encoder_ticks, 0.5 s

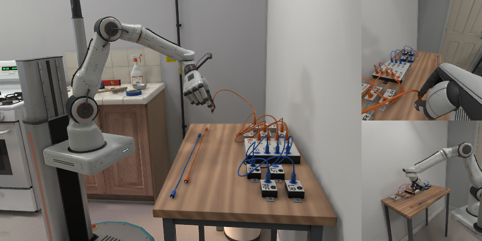R joints -60 20 98 -74 94 133, 506 375 1006, 48 13 -87, 26 -97 0, 0, tips 21 53 176, 23 82 178, 9 64 89, -14 60 79, -31 60 72. Torso joints 468. Base. Camera 1088 -894 1347, -49 83 -28, 87 50 -6
1367,2270,3164,1202,3119,3565,0,21,53,176,23,82,178,9,64,89,-14,60,79,-31,60,72,468,0,0,2048

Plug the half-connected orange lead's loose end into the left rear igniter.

1447,2416,2988,1183,3029,3529,0,22,66,172,25,68,174,9,64,89,-14,61,79,-31,60,72,468,0,0,2048
